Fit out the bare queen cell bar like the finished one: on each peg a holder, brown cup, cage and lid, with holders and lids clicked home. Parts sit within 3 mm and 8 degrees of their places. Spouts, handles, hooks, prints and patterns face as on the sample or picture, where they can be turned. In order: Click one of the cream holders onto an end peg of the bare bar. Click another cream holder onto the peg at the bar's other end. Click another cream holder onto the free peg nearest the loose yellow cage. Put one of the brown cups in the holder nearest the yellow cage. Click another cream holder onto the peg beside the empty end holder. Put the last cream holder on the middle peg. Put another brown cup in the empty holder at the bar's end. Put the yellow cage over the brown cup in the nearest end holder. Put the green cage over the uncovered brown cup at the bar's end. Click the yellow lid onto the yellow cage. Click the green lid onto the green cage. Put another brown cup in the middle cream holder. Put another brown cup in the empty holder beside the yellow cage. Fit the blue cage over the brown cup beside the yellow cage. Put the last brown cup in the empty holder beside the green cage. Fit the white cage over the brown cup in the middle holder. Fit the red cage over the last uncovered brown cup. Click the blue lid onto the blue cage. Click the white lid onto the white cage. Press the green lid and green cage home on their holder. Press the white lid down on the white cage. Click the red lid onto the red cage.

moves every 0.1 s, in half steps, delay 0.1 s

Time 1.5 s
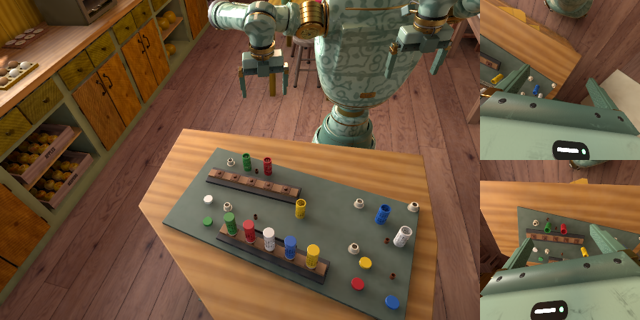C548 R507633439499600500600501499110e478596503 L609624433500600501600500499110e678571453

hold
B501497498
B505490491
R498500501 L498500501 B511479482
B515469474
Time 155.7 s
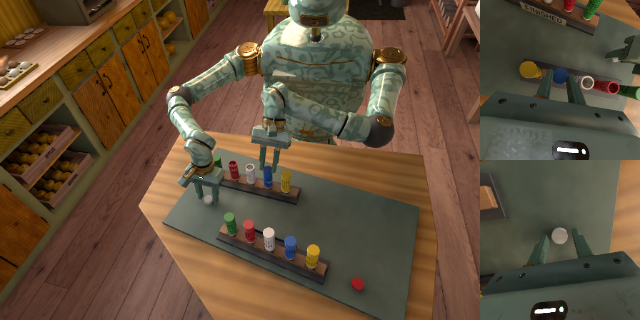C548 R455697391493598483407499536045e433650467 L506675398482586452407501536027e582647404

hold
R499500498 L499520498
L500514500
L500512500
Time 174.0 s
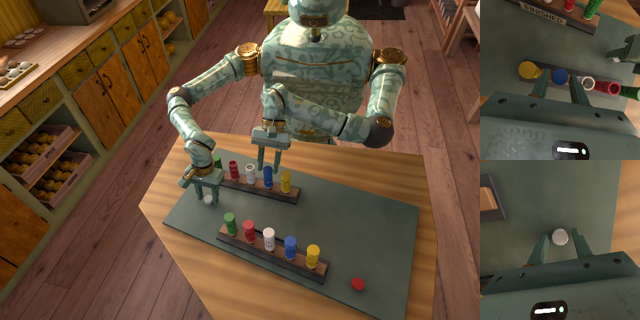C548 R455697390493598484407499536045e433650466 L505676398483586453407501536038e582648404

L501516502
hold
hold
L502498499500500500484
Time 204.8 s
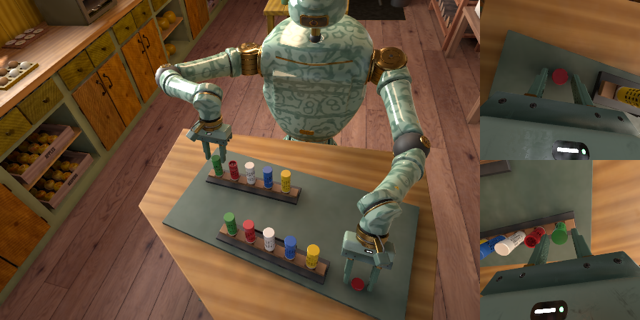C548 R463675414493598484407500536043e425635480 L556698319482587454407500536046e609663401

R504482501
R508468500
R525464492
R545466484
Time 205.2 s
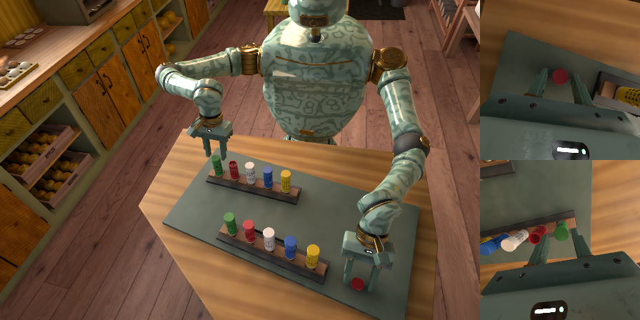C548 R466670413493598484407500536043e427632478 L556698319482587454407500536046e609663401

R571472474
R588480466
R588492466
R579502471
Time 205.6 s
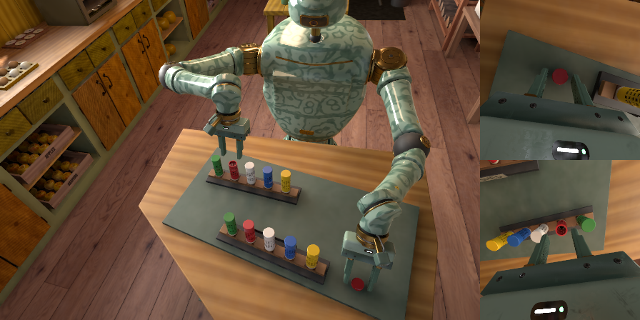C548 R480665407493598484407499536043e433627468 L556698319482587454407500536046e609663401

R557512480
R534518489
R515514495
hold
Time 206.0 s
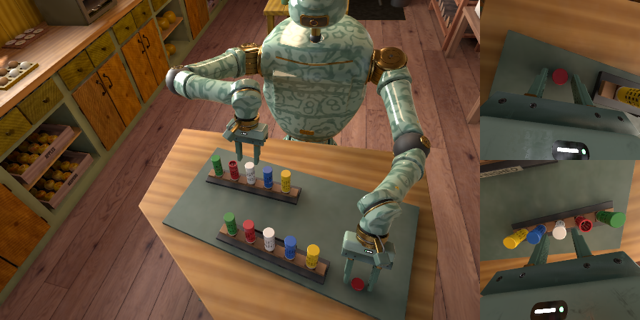C548 R491668403493598484407499536043e441626459 L556698319482587454407500536046e609663401

hold
hold
R501508502
R501518502
R499524503
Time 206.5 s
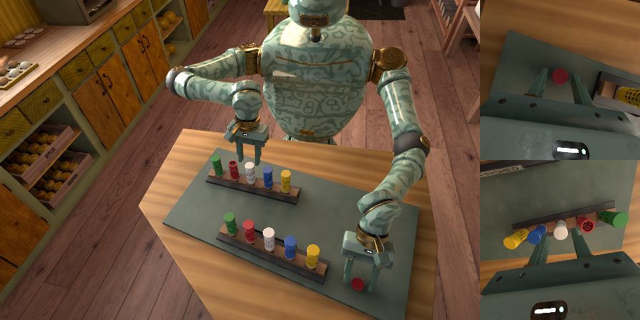C548 R491670403494598484407500536043e441628459 L556698319482587454407500536046e609663401

R499522503
R501516502
R500508500
hold
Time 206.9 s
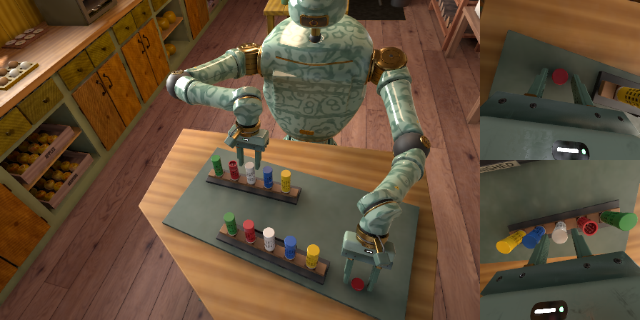C548 R491674403494598484407500536043e440630459 L556698319482587454407500536046e609663401

hold
R501498502500500500480
hold
hold
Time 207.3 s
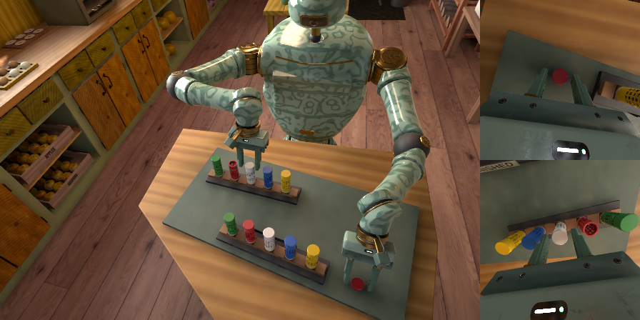C548 R491674403494598484407500536041e440630459 L556698319482587454407500536046e609663401

hold
hold
R501500502500500500494
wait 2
R501496502
R500494500
hold
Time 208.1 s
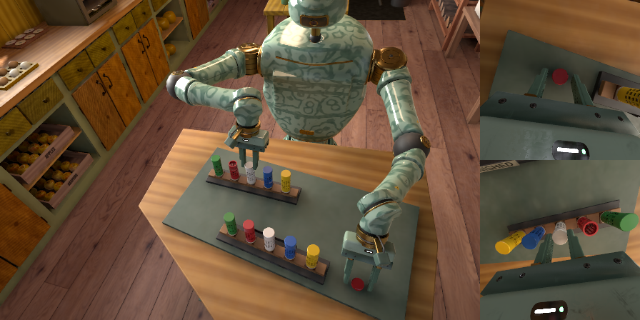C548 R491674403494598484407500536028e440630459 L556698319482587454407500536046e609663401

hold
R501498502
hold
L501498502500500500476
R501502502
R501504502500500500515
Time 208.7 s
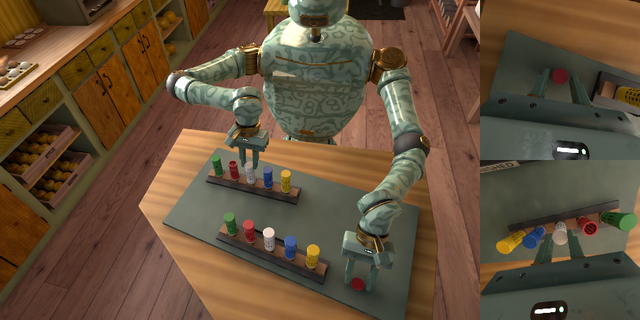C548 R491674403494598484407500536028e440630459 L556698319482587454407500536028e609663401

R501504502
hold
L500498500498500501491
R500496500 L499496503
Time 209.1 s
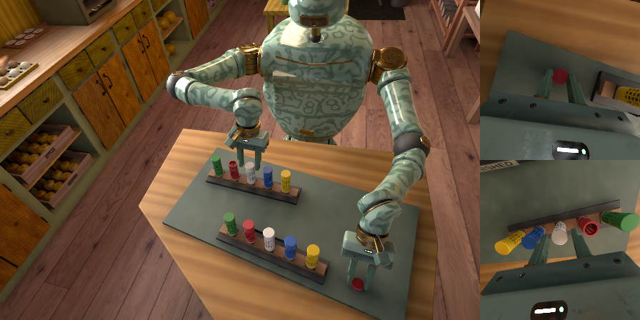C548 R491675403494598484407500536043e440630459 L556698319482587454407500536028e609663401

R498484501 L493476511500502500500
R493468504 L484454522502506499500
R474462510 L466436540500510500500
R455462518500500500507 L451434557500514500500
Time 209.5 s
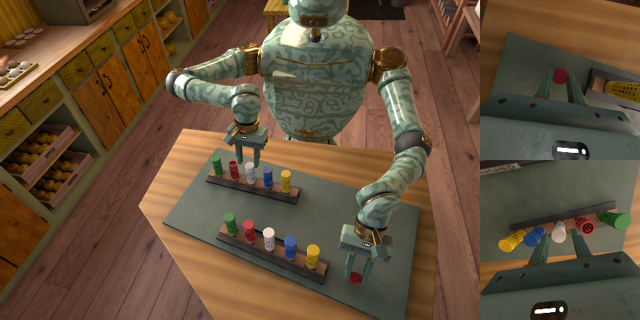C548 R490670404494598484407500536043e440628459 L553692322481587454408500539027e610662400

R431466526 L437442572500520500500
R413468531 L429456581502524499500
R402470535 L424464586502524499500
R401472537 L424466586500524500500
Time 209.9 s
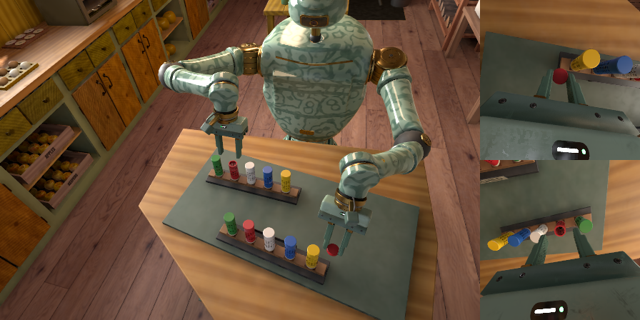C548 R471663410494598484407500536050e430626473 L538680339474587458416500554027e607660400

R399476538 L424466586500524500500
R399476538 L426468586502524499500
R398478536 L424468586502524499500
R401480537 L425470588500524500500
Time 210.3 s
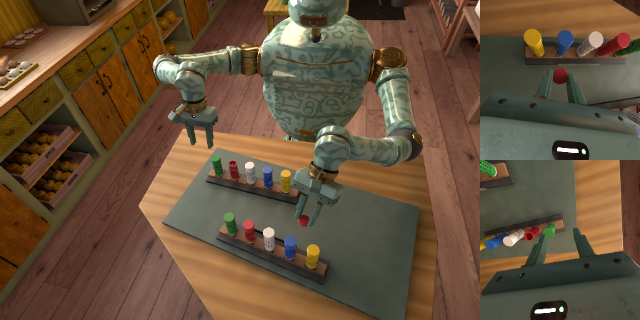C548 R449658418494599484407500536050e423628488 L522673357467587463426501567027e600658400

R410482534 L426472586500524500500
R423484528 L428476585503524501500
R445488519 L426478586503524501500
R466492513 L428480585500524500500
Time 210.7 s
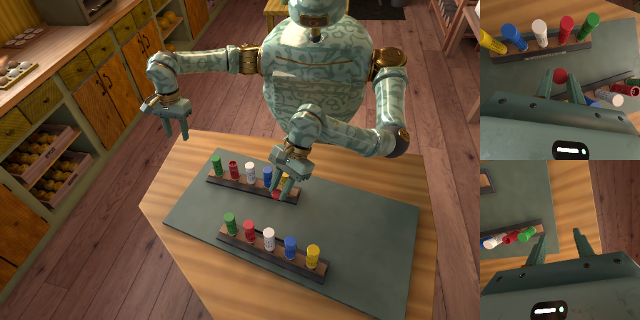C548 R433655424494599484407500536050e421630497 L506668376461587470439500579027e591654402

R485494507 L428484585500524500500
L428488585500524500500
L428494585501524502500
L430502585501524502500e440506529
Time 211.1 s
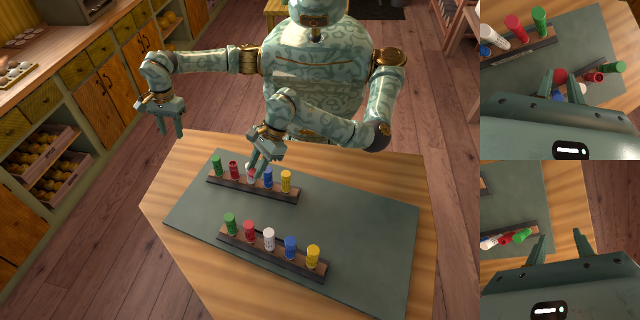C548 R431654425493599485407499536050e420630497 L491665394457587477454500589027e578651406

L436510578500522500500
L445518565500518500500
L462522547501512502500
L478524530501508502500
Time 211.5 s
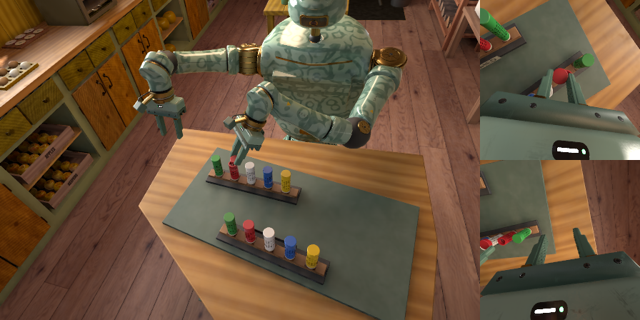C548 R431654425493599485407499536050e420630497 L479669408454587483466500594027e569654412

L492514513
hold
hold
hold
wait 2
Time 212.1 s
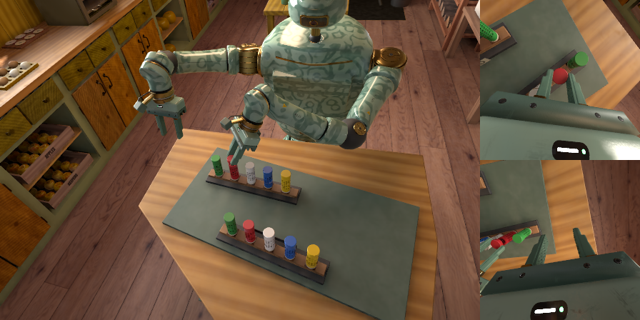C548 R431654425493599485407499536050e420630497 L478671409453587484468500595027e568655413

L502500499
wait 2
L501498502
hold
L501502502
L501510502
L501516502
L501514502
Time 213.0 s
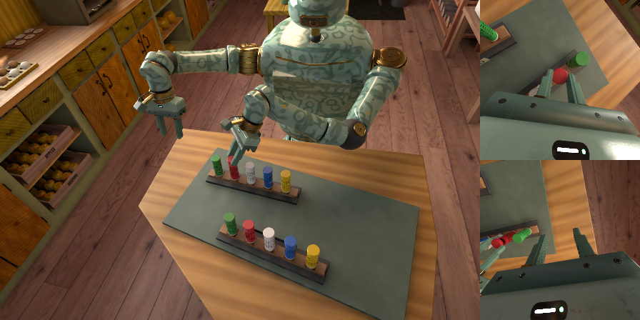C548 R431654425493599485407499536050e420630497 L478672409453587484468500595027e568656413

L503510501
L502508499
L500506500
hold
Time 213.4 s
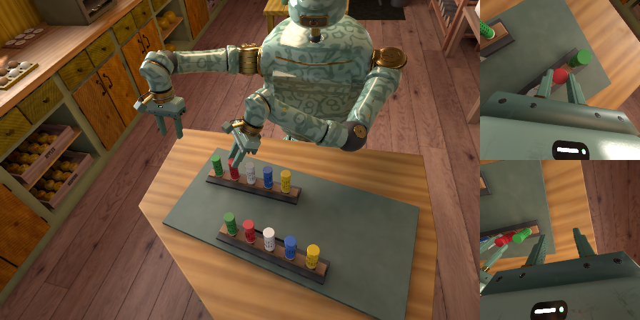C548 R431654425493599485407499536050e420630497 L478675409453587484468500595027e569658413

hold
L500500500
L503498501500500500514
hold
hold
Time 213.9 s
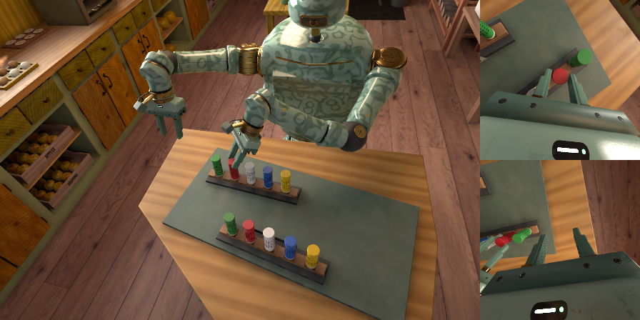C548 R431654425493599485407499536050e420630497 L478675409453587484468500595041e569658413

hold
L500496500
L500486500
L498476501
L494476500
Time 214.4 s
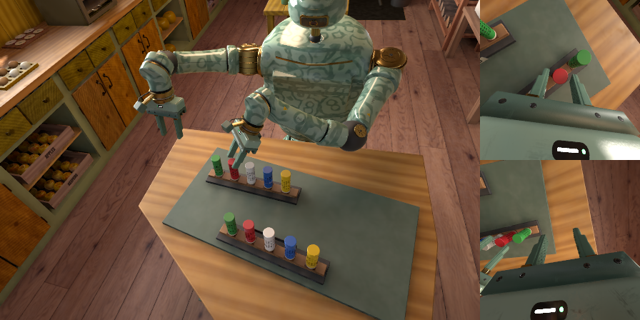C548 R431654425493599485407499536050e420630497 L478673409453587484468500595041e569657412

L489482497
L491490499
hold
hold
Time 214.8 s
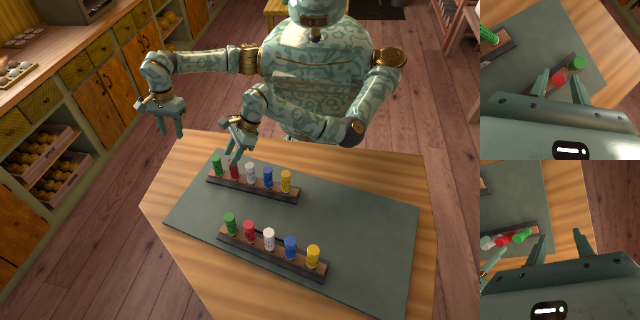C548 R431654425493599485407499536050e420630497 L476670409453587484468500595041e567654413

L501498502498500501465
hold
L500500500500500500500
hold
hold
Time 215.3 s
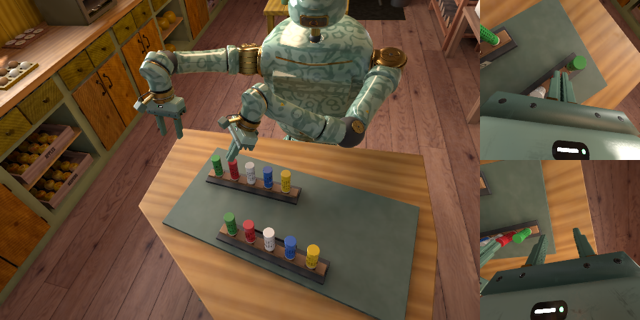C548 R431654425493599485407499536050e420630497 L476670409453587484468500595003e567654413

L501504502
L501512502
L500518500
L500522500
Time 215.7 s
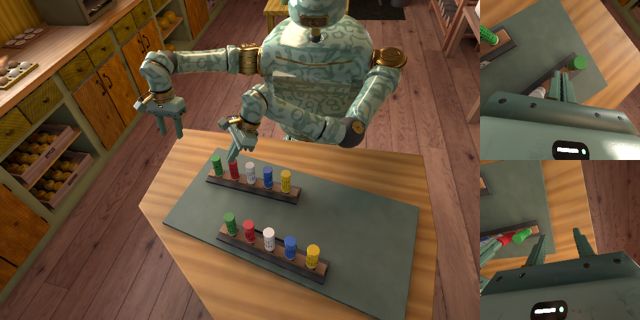C548 R431654425493599485407499536050e420630497 L476672409453587484468500595003e567655413

L500526500
L497532499
L497536497
L497534497
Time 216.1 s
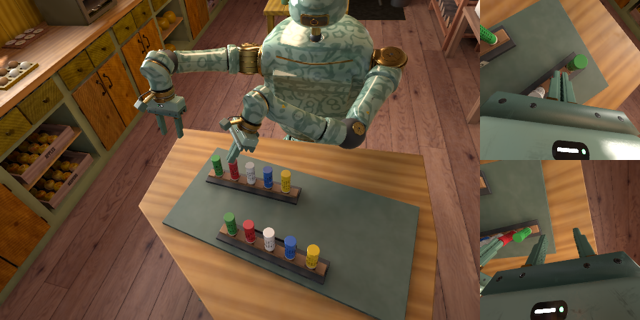C548 R431654425493599484407499536050e420630497 L476672409451586483468501595003e567656413

L499520496
L499506496
L499504498
hold
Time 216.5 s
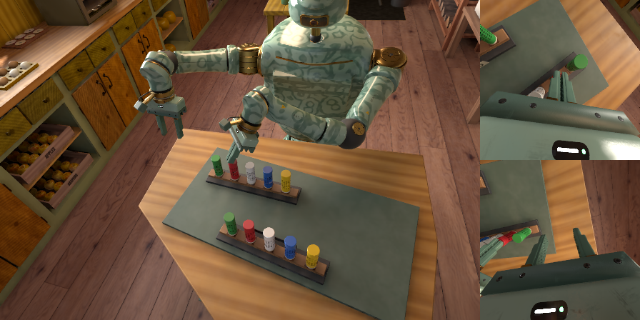C548 R431654425493599485407499536050e420630497 L476672409452586484468500595003e567655413

L502504499
hold
hold
L500498500
L500494500500500500539
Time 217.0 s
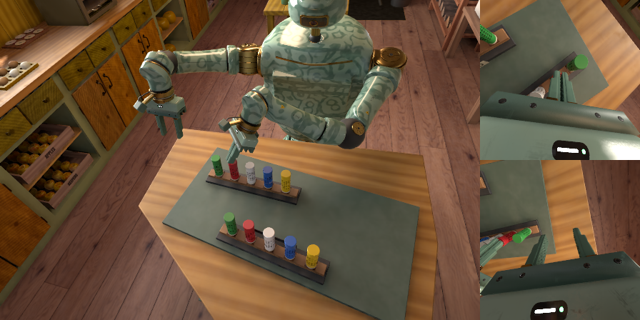C548 R431654425493599485407499536050e420630497 L476672409453587484468500595003e567655413

L502492499500500500500
hold
hold
L501502502
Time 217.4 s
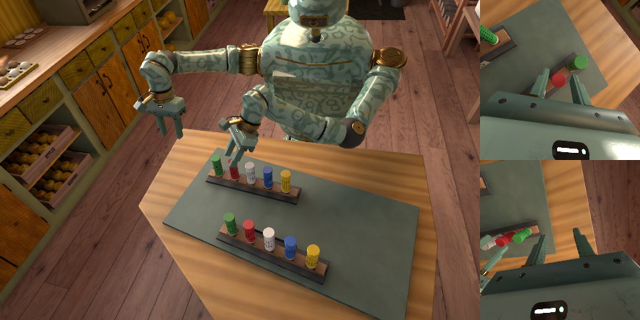C548 R431654425493599485407499536050e420630497 L476671409453587484468500595042e567655413

L505510503
L512518505
L509518503
L503512501
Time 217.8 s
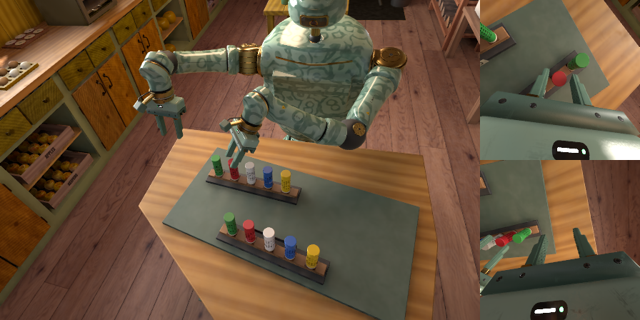C548 R431654425493599485407499536050e420630497 L477673409453587484468500595042e568656413

L501506502
L501502502
hold
L500500500500500500480
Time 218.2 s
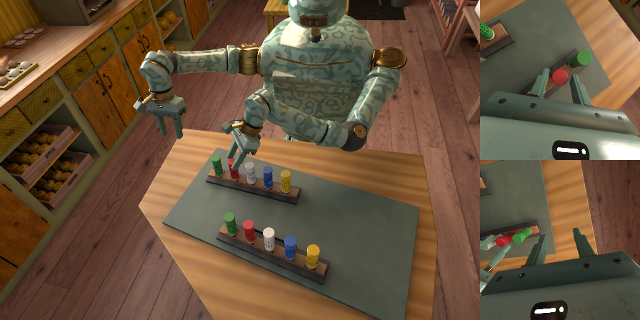C548 R431654425493599485407499536050e420630497 L477675409453587484468500595042e569658413

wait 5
L503498501500500500490
L503496501
hold
hold
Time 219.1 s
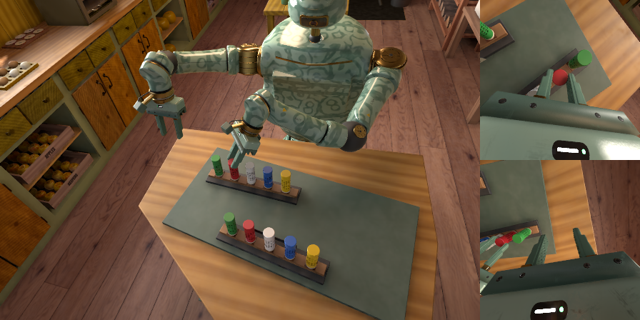C548 R431654425493599485407499536050e420630497 L477675409453587484468500595028e569658413

L500498500
L500498500500500500515
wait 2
L503500501
L503498501
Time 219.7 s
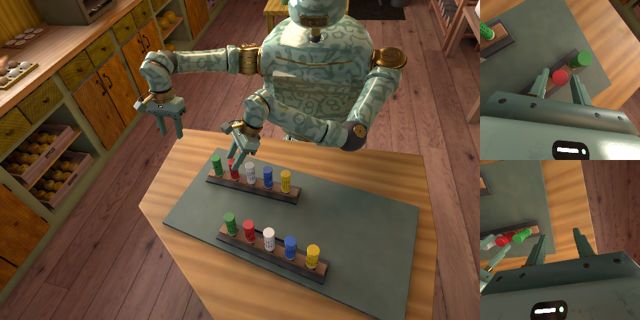C548 R431654425493599485407499536050e420630497 L477675409453587484468500595043e569657413

L503488503
L504476505499500498500
L512468513502500493500
L521466521505500488508
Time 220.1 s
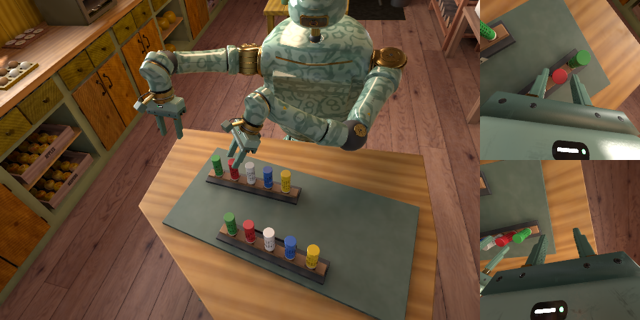C548 R431654425493599485407499536050e420630497 L478672410454587484468500595043e568654412

L532468530507500481500
L543470539509500474500
L549468543511500469500
L550468545511500469500
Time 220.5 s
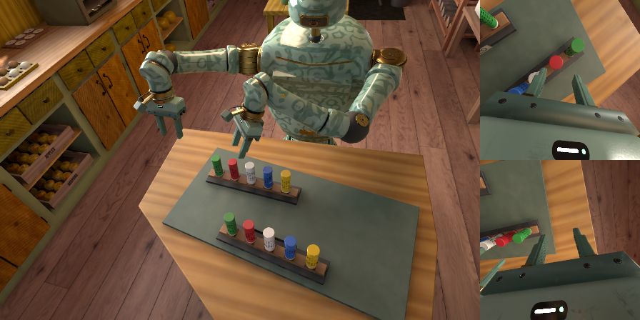C548 R431654425493599485407499536050e420630497 L486665416468594489468500595051e568642411

L552470545511500469500
L552470545511500469500
L546472540510500472500
L540476536509500474500
